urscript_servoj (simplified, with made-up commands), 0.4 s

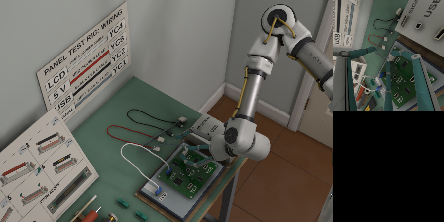R joints 103 35 -127 134 -154 81 127, 518 -139 65, 76 -4 -65, -63 18 -76, 45, tips 0 -51 199, 16 5 201, -17 9 201. Torso joints 389. Base. Camera 142 731 1437, 29 -56 -78, -89 -46 0
servoj([1.7908, 0.6176, -2.2202, 2.3321, -2.6933, 1.4056, 2.2194])
rq_move(189)
set_thumb([0.000, -0.051, 0.199])
set_index([0.016, 0.005, 0.201])
set_middle([-0.017, 0.009, 0.201])
set_torso([0.389])
set_base([0.000, 0.000, 0.0000])

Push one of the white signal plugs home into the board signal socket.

servoj([1.7855, 0.5487, -2.2104, 2.2864, -2.6184, 1.4496, 2.1669])
rq_move(194)
set_thumb([0.000, -0.052, 0.200])
set_index([-0.013, 0.008, 0.192])
set_middle([0.013, 0.008, 0.192])
